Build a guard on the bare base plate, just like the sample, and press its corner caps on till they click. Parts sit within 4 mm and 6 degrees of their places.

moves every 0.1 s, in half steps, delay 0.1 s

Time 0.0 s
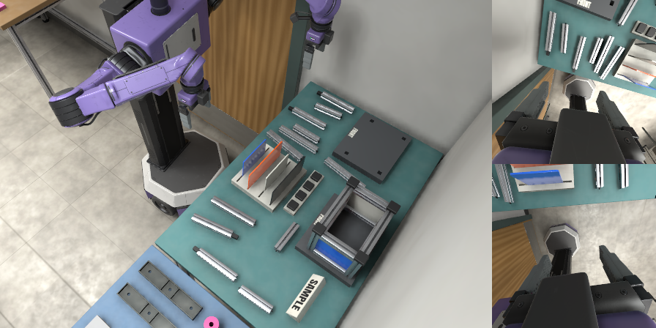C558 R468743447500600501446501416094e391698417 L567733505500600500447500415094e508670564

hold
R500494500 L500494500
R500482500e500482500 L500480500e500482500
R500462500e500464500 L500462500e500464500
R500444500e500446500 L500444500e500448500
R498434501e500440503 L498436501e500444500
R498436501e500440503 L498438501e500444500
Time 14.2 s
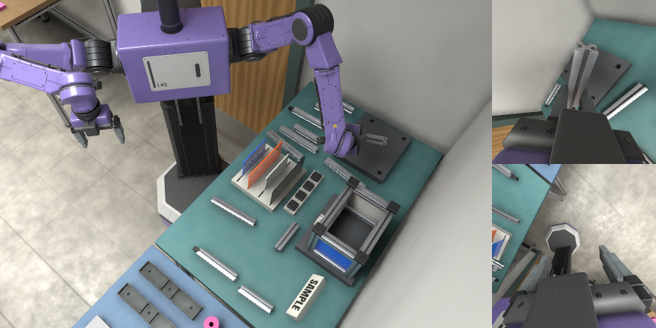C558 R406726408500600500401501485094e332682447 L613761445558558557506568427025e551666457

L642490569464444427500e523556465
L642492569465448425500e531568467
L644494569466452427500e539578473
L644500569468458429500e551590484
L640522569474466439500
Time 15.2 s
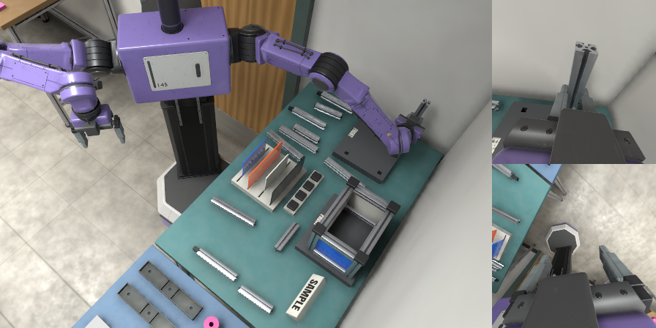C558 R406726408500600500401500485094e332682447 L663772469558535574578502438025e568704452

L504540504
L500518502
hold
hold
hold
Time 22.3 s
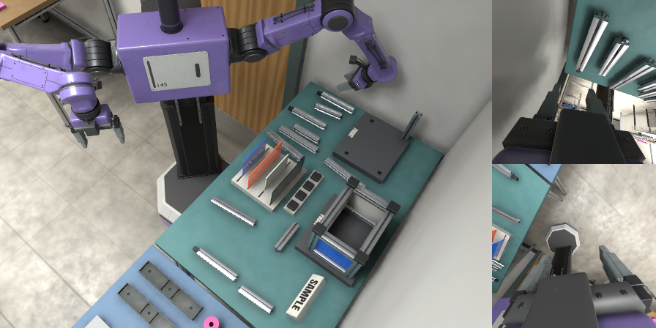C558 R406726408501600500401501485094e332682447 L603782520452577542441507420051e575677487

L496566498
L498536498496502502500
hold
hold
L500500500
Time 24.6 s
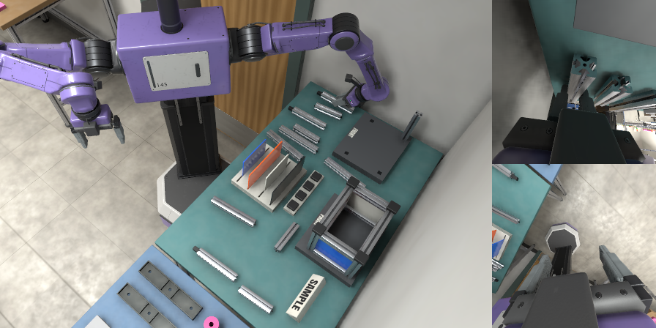C558 R406726408500600500401500485094e332681447 L603805520449577539439500421025e583694491

L500500500500500500490
L500500500500500500490
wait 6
L500500502
hold
hold
L500478502
L502456500
L508428492504496494500
L513416484510490486500
L527420473523480467500
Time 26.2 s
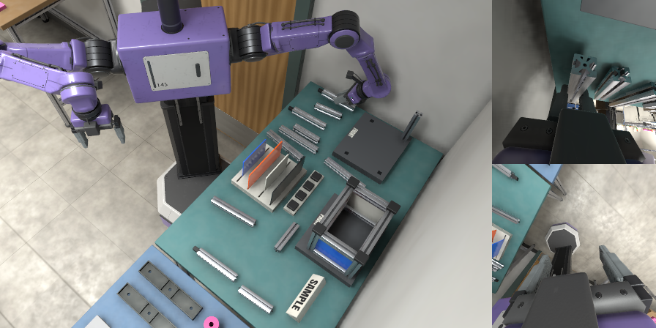C558 R406726408500600500401500485094e332681447 L603799520450577539439501421025e581690489

L537434465534472447500e458442431
L543448463538464433500
L543458461539460427500
L541464463533458423500
L541468461529458421500
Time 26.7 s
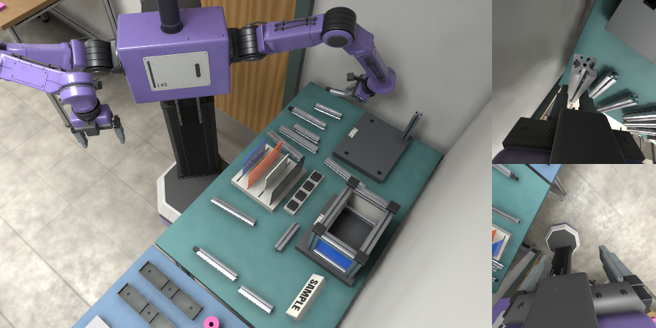C558 R406726408500600500401500485094e332681447 L611786513470582549463537415025e572678475

L543468461523458419500
L543468461517458417500
L543468459511458416500
L543468459505460416500
L545470458501460414500
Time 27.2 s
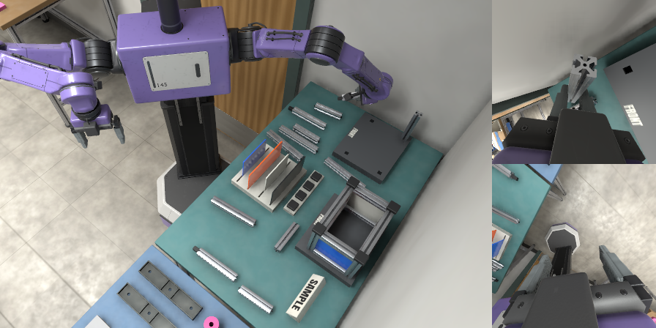C558 R406726408500600500401500485094e332681447 L621779505505581559525556421025e557679451

L545470458495462414500
L545472458491464414500
L546474456487466416500
L544488455485472425500
L542502455484478437500
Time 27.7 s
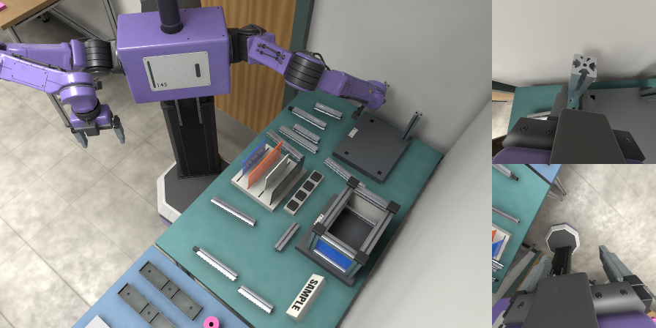C558 R406726408500600500401500485094e332681447 L630773496536570561571522433025e543690436

L529522467489488460500
L517534483495494480500
L506530494
hold
hold
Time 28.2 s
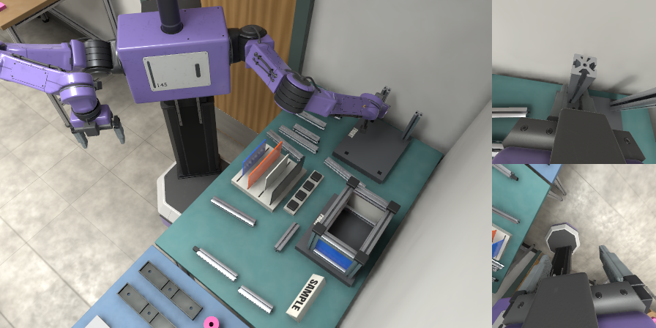C558 R406726408500600500401500485094e332682447 L635778491547564560578501438025e541700432

L498500500
hold
L498500500500500498500
hold
hold
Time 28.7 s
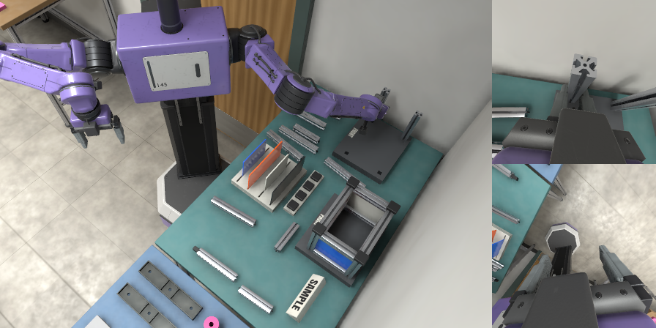C558 R406726408500600500401500485094e332682447 L635778491548564560578500438025e541700432

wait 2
L498500500
L498502500500498500500
hold
L498504500
L498508500
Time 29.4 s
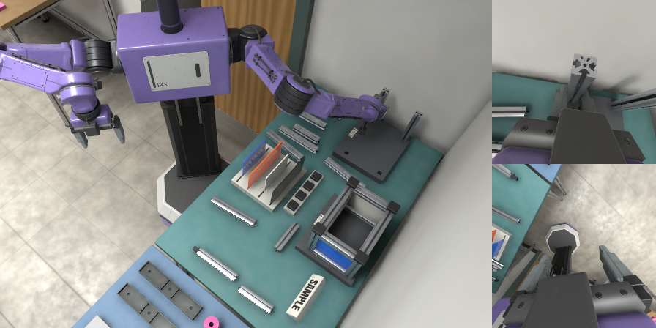C558 R406726408500600500401500485094e332682447 L635779491547564560579500438025e541701432

L498510500
L500512500
L500512500
L500512500
L500512500
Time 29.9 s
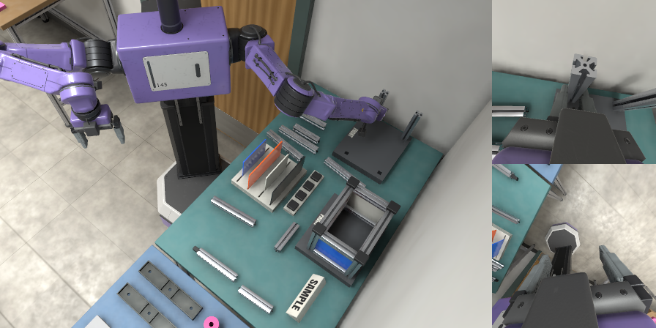C558 R406726408500600500401500485094e332682447 L635781491547564561579500438025e541702432

L500512500
L498512500
L498512500
L498512500
L500512500
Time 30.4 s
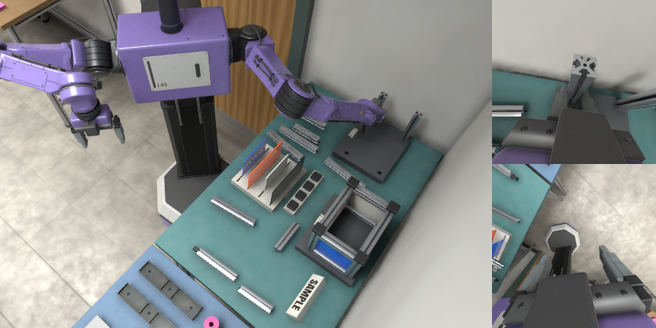C558 R406726408500600500401500485094e332682447 L635784491547564561579500438025e542705432

L500510500
hold
hold
hold
hold
L500502500498500502513
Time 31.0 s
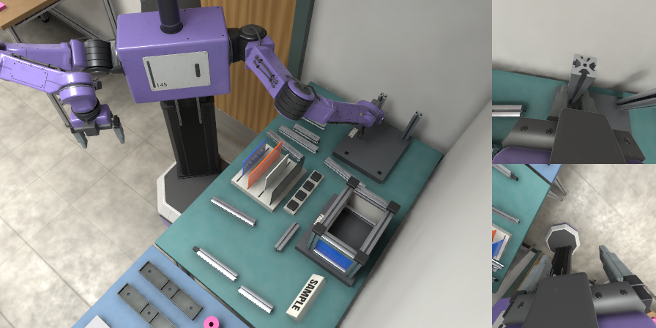C558 R406726408500600500401501485094e332682447 L635785491548564561579500438025e542706432

hold
hold
L500500500500500500500
L500488500
L500466500
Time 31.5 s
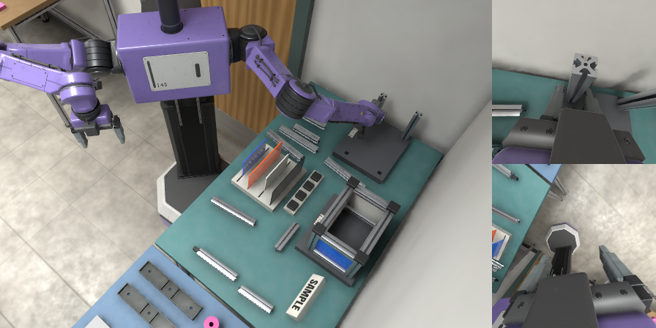C558 R406726408500600500401500485094e332682447 L635785491547565560579500438038e542705432

L500440500
L498420500
L500406500
L500402500
L484410503504502506513
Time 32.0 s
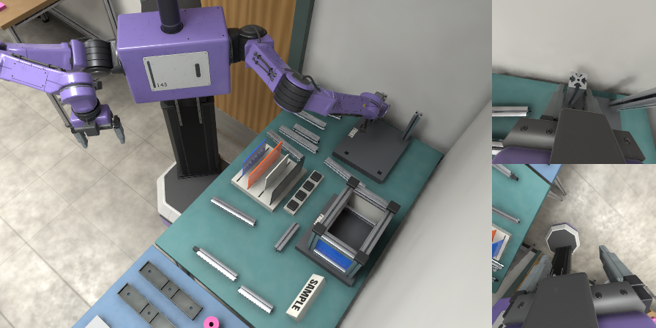C558 R406726408500600500401500485094e332681447 L635771490547565560579500438038e539694433

L452428510507504518500
L423458515513510538500
L405492517520516561500
L403518517521524579500
L407532515521528589500
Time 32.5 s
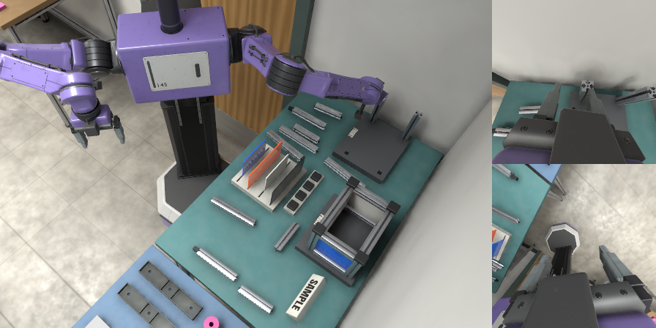C558 R406726408500600500401500485094e332681447 L622761493536570562572522434051e534680436

L413536515515530593500
L416536513509530592500
L416534511503532592500
L416534511497532592500
L414534509491534592500
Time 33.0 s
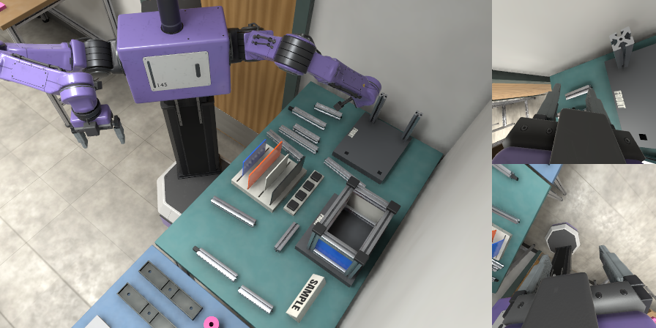C558 R406726408500600500401500485094e332682447 L604768495502577564527561426051e542671446

L416534509485534592500
L416534509479532591500
L418534509473532589500
L420534507467530587500
L422536507461530585500
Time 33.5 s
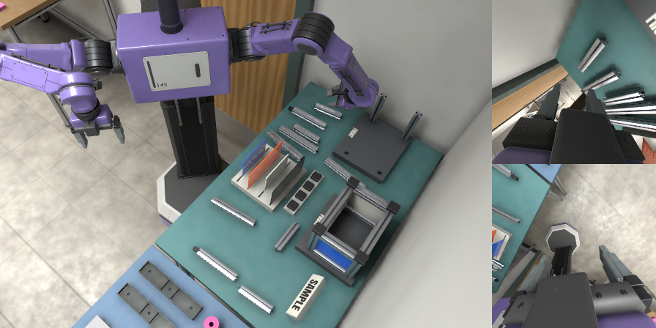C558 R406726408500600500401501485094e332682447 L587775497467575558470549419051e556667460

L424542505459526579500
L426550505460522569500
L440556504468516551500e562542560
L462556503481510529500
L482546501492504514500
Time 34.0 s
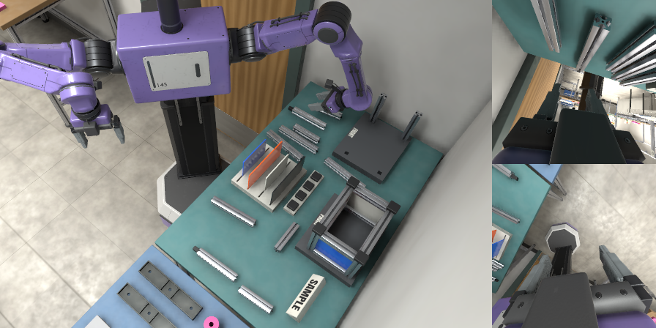C558 R406726408501600500401501485094e332682447 L572784498440565547441504419051e570674474

L494528500
hold
hold
hold
L500518502
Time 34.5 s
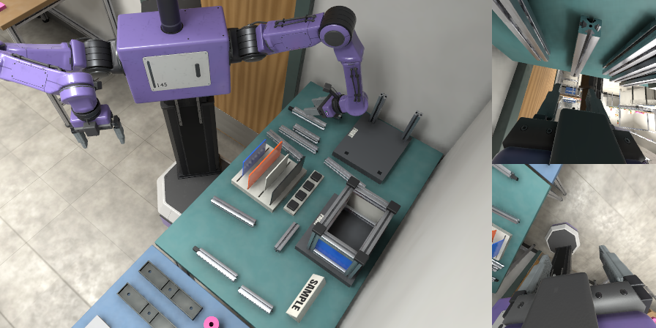C558 R406726408500600500401501485094e332682447 L571789498438564546441500420051e572677475

L500536502
L500556502498500500500
L500562500
L500560500
L500550500
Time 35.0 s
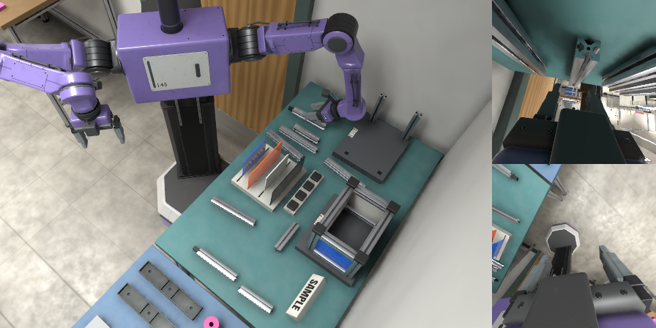C558 R406726408500600500401500485094e332682447 L571799499438564545440500420051e576685476

L498532500
hold
hold
hold
hold
L500500500500500498460
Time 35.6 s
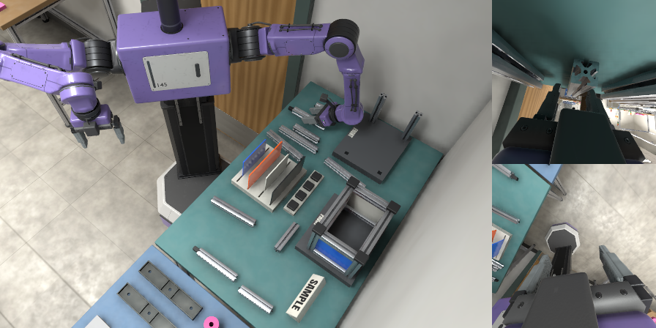C558 R406726408500600500401501485094e332682447 L571803499438564545441500420051e578688476

L500500500500500500460
L500500500500500500460
L500500500500500500490
L500500500500500500490
L500500500500500500490
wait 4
L500478500
L502456500
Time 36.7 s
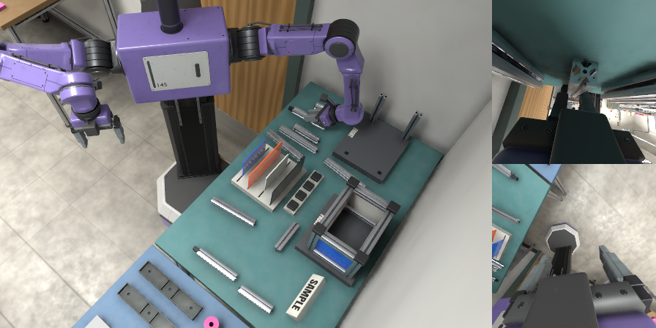C558 R406726408500600500401500485094e332682447 L571803499439565545441500420024e577688476

L508432492498500500500
L519420481494502502500
L544420453478508507500e479446523
L568430428458516513500
L583446413437524516500e502478550
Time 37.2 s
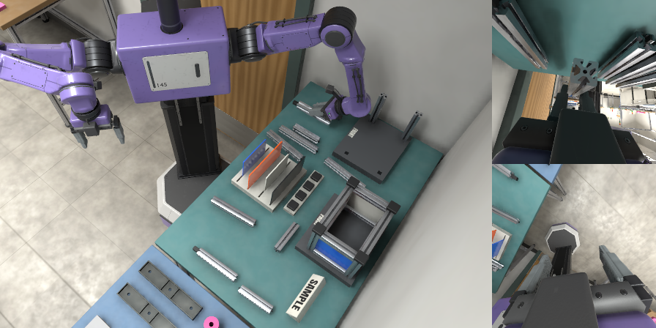C558 R406726408500600500401501485094e332682447 L577788492439568540438490422024e573676478

L585460411425530515500e507492536
L581470413420534513500e505500518
L579474415416536509500e506506508
L577476415416538503500e508510510
L579476413414540497500e510512512
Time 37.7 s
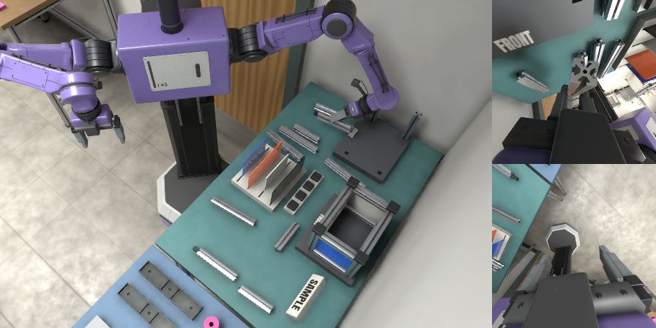C558 R406726408500600500401501485094e332682447 L594781474439578513426449457024e574676483

L579476413416542491500e512514510
L581474415416542487500e514518510
L581474415419542481500e515522517
L581474415419542477500e517528519
L579472413421542471500e517530519
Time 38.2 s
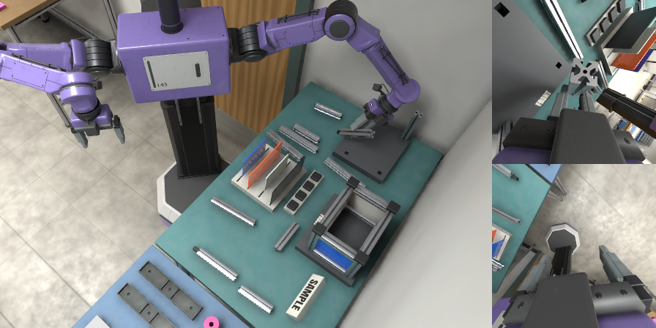C558 R406726408500600500401501485094e332682447 L611776457446582483416448515024e577680486

L581472413421542467500e521538523
L583474413425542463500
L585480411429540460500
L579498417443532464500
L570518428459520473500
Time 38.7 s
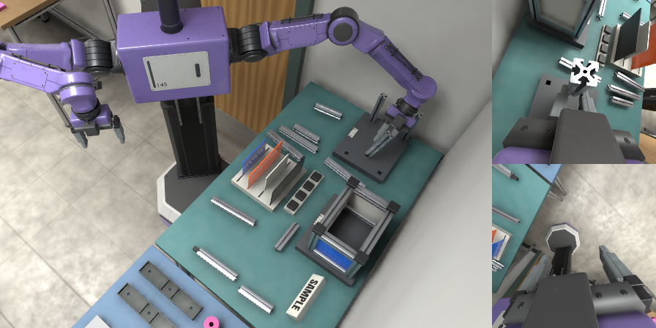C558 R406726408501600500401501485094e332682447 L627771439456578456419488558024e582691490

L550534456477510483500
L529540481488502492500
L512532496
hold
hold
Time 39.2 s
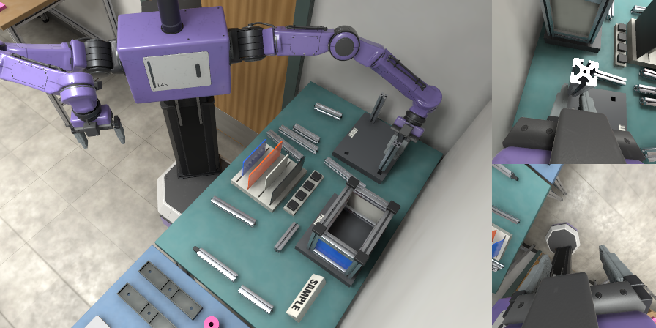C558 R406726408500600500401500485094e332682447 L634778433460576450422500562024e584703489

hold
hold
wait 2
L498500500
L498502498
L496504496
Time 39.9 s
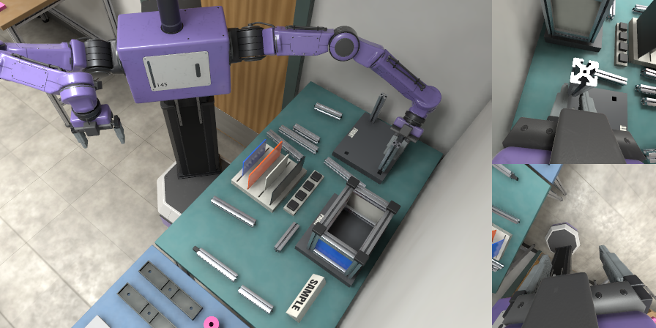C558 R406726408500600500401500485094e332681447 L634778433460576449421500562024e584703489

L498506496
L498506498
L500508500
L500510500
L500512500
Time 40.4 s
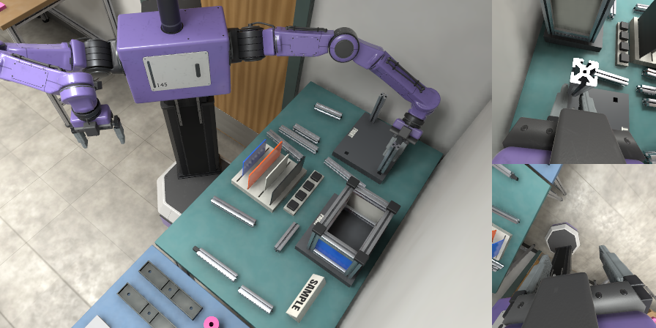C558 R406726408500600500401500485094e332681447 L633780432460577450422500562024e584704488

L498512500
L500512500
L500512500
L500512500
L500512500
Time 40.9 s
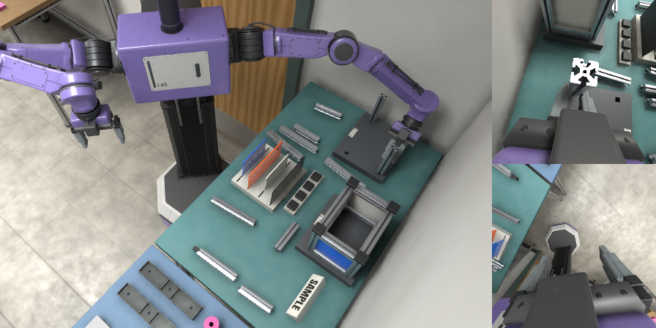C558 R406726408500600500401500485094e332681447 L633783432460576450422500562024e584706487

L500512500
L500512500
L500512500
L500510500
hold
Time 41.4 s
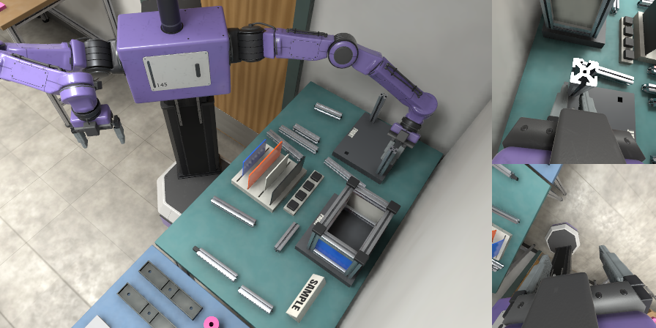C558 R406726408500600500401500485094e332681447 L633786432460576449421500562024e584708487

hold
hold
hold
L502500500500500500500
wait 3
L500500500
hold
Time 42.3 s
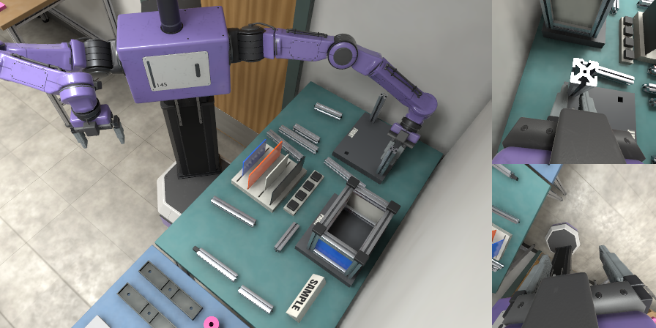C558 R406726408500600500401501485094e332682447 L633786432460576449422500562024e584709486

hold
hold
L500500500500500500514
hold
hold
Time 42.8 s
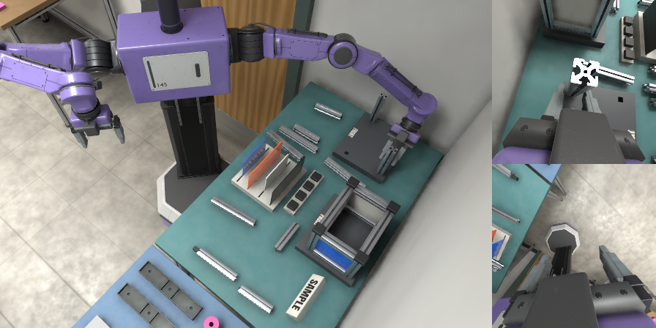C558 R406726408500600500401500485094e332681447 L633786432460576449422500562038e584708487

hold
L500494500
L500476500
L498454500
L498432500
L496416500
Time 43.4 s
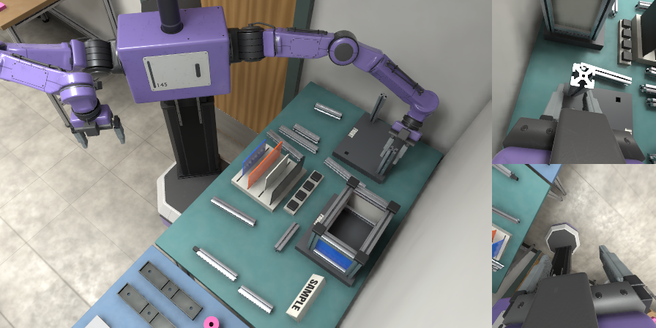C558 R406726408500600500401500485094e332681447 L634781432460576449422500562038e584706488

L498406500
L494402498
L476402489502500500500e480416505
L453406474504500498500e462390485
L419418457508500494500e437364458
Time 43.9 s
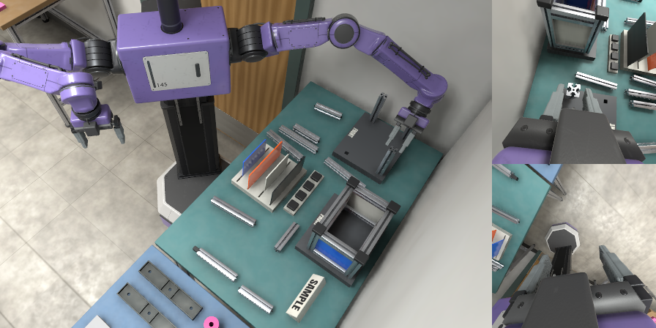C558 R406726408500600500401500485094e332681447 L632762431460577449421500562038e582693491

L394436444514500488500e412356431
L376454436521500485500e395364420
L368466431527500481500
L366474431529500479500
L368476431531502477500
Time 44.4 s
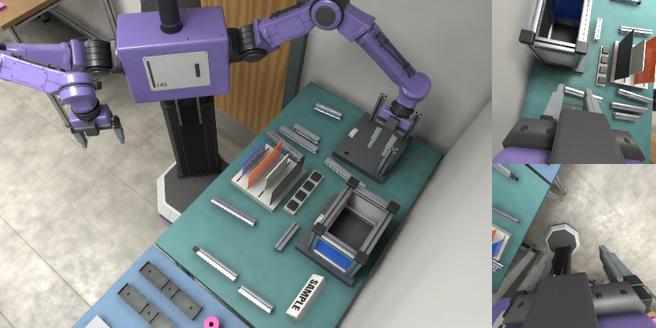C558 R406726408500600500401500485094e332681447 L609750419469586459421500561038e565665479

L368474433531502477500e362438425
L368472431531502477500
L366472431531500477500
L366472431531500477500
L368472431531500477500e360498443
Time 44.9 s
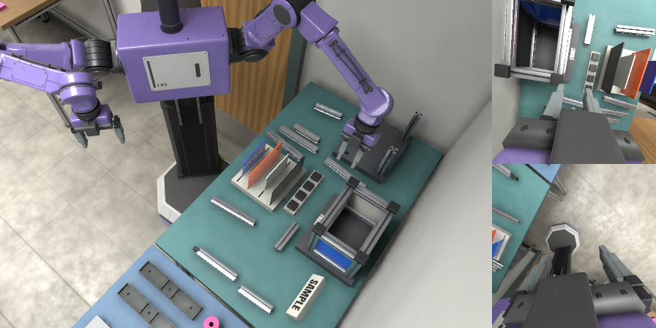C558 R406726408500600500401500485094e332681447 L582745404484597480421500561038e537652464

L370472433529502479500e372510452
L378474436525500481500e393514464
L390476442519500485500e419516475
L413480455512500490500e445512484
L437486468e464510489
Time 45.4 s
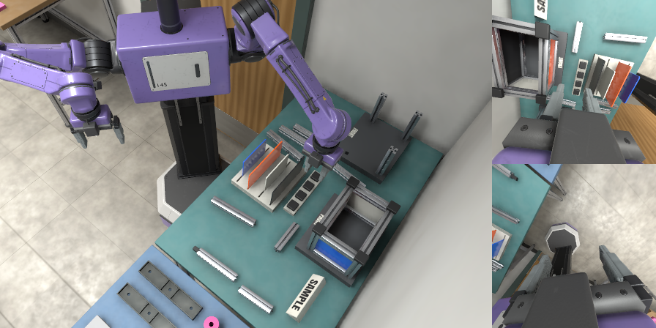C558 R406726408500600500401500485094e332681447 L557739391499600498421500561038e512653455

L465492481
hold
hold
hold
hold
B505500500
